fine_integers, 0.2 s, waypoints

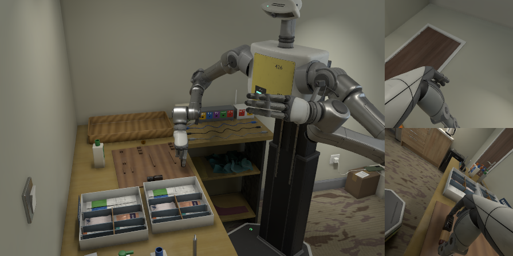R 360 -307 57, -3 -4 -100, 59 81 -5, 49, tips 11 6 134, 16 94 136, 7 48 70, -11 45 62. L 592 326 610, 54 -84 -2, -79 -50 -35, 104, tips 9 10 133, 25 -112 135, 7 -113 135, -11 -113 131. Base. Camera 1276 918 930, -56 -71 -41, -79 62 1
35980,-30694,5725,-9683,-29754,769,4855,1126,592,13406,1597,9353,13555,701,4781,7014,-1074,4488,6240,59181,32600,60979,15286,-12412,18387,10370,877,989,13310,2491,-11246,13485,651,-11255,13531,-1136,-11317,13131,0,0,0

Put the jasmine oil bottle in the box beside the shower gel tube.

37078,-28729,9024,-8476,-30173,740,3403,1109,1201,13423,1622,8785,13573,701,4833,7010,-1071,4487,6230,59158,32596,60985,15288,-12415,18385,10370,877,986,13311,2492,-11249,13484,651,-11251,13532,-1136,-11317,13131,3,3,3
